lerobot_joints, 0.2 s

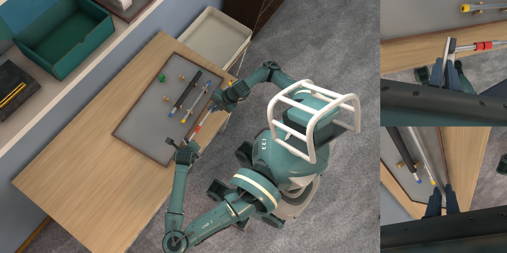R joints 56 26 -54 128 -125 101 157, 397 -31 152, 35 31 -89, -90 -15 -41, 10. L joints 63 71 -65 133 -94 66 46, 365 175 126, 19 -44 -88, -27 -88 39, 7. Torso joints 297. Base. Camera 149 535 1420, 20 -32 -93, -78 -62 5
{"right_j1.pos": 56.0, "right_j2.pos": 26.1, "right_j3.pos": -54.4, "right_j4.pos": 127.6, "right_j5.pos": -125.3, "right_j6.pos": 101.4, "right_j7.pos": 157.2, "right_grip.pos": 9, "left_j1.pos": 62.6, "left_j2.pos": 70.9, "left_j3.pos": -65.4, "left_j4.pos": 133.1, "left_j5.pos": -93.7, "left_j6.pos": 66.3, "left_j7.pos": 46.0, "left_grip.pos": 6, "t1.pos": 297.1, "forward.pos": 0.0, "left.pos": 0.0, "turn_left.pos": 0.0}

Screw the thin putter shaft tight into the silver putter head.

{"right_j1.pos": 56.0, "right_j2.pos": 25.6, "right_j3.pos": -54.7, "right_j4.pos": 127.4, "right_j5.pos": -125.7, "right_j6.pos": 101.3, "right_j7.pos": 157.4, "right_grip.pos": 0, "left_j1.pos": 62.7, "left_j2.pos": 71.1, "left_j3.pos": -65.3, "left_j4.pos": 133.2, "left_j5.pos": -93.5, "left_j6.pos": 66.2, "left_j7.pos": 45.9, "left_grip.pos": 0, "t1.pos": 297.3, "forward.pos": -0.3, "left.pos": 0.2, "turn_left.pos": 0.0}
